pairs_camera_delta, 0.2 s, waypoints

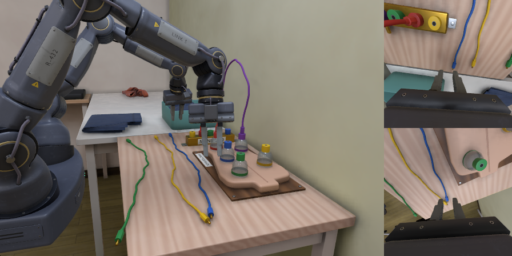R 52 59 678, 3 100 -3, 100 -4 -8, 23. L -66 -47 1153, -7 83 56, -95 12 -30, 23. Base. Camera 363, 1 -96 -27

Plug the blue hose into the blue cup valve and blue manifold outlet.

R: position x=-5 y=+30 z=-28 rotation rx=-9.8 ry=-1.9 rz=+1.0 | L: position x=-13 y=+6 z=+1 rotation rx=+8.9 ry=+0.6 rz=+3.9 | base forward=+0 left=+0 turn_left=+0.0
